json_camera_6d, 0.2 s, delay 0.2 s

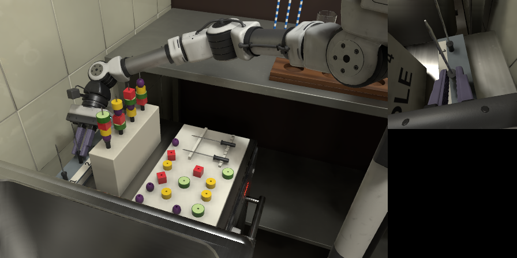R -304 60 917, -22 95 -23, -96 -17 21, 13. Base. Camera 664, 1 -81 -59
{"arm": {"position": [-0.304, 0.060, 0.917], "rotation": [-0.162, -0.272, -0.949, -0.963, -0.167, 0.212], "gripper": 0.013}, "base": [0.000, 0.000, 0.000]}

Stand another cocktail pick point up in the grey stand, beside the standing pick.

{"arm": {"position": [-0.304, 0.070, 0.925], "rotation": [-0.163, -0.271, -0.949, -0.963, -0.166, 0.213], "gripper": 0.028}, "base": [0.000, 0.000, 0.000]}
